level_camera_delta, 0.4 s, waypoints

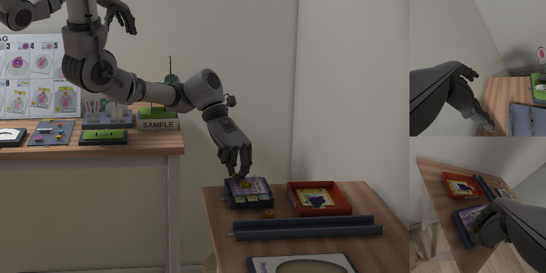R 77 558 1440, 1 100 1, 63 0 -78, 13, tips 15 33 125, 22 61 126, 5 61 125, -12 43 56, -28 40 50. L -286 327 2130, 0 100 0, -73 0 -68, 96, tips 15 12 123, 26 -105 124, 5 -106 125, -16 -106 122, -40 -102 103. Base. Camera 609, 0 31 95, 100 0 0

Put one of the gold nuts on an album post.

R499500500499474500504t501498500i500502500m500502500r500500500l500500500 L500500500500500500500 B500500500
